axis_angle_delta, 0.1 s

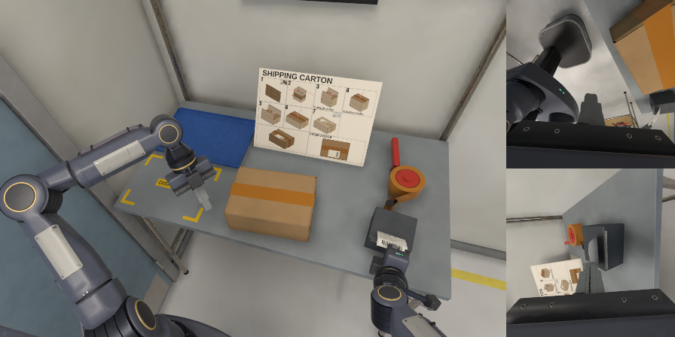R 548 -235 1012, 83 9 -55, -54 -6 -84, 0. L 398 223 1114, -20 -43 -88, 91 -42 0, 0. Base. Camera 122 -166 1832, 48 37 -79, 50 -86 -10

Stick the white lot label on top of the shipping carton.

right position: -1.2 2.1 4.1; rotation: 0.00 0.01 1.00 6.5
left position: 4.5 0.8 -2.4; rotation: 0.00 0.01 1.00 6.5
base: 0.0 0.0 0.0
